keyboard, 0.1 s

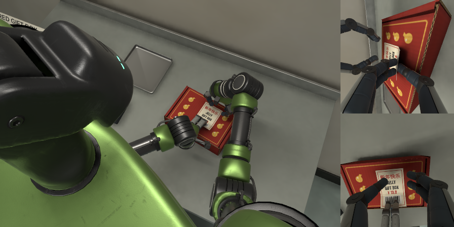R 156 1027 549, 1 100 6, 83 3 -56, 40, tips 0 -29 145, 12 28 146, -12 28 146. L 88 1049 488, 44 62 66, -34 79 -51, 0, tips 0 6 145, 12 -7 147, -12 -8 145. Base. Camera 1147, -2 89 45, 100 2 0

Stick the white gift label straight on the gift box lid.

R> a2 f7 w1 x1
